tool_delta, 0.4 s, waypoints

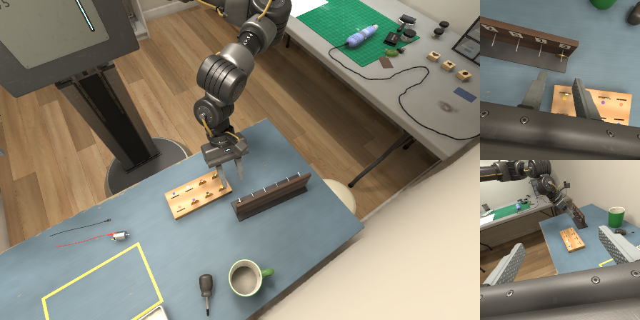R -472 422 205, 94 18 28, 29 -1 -96, 110. L -12 609 296, 20 87 -44, -91 0 -42, 39. Camera 719, 1 86 51, 100 -1 0

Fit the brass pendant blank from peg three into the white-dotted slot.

R500500500 L519499568501466500500
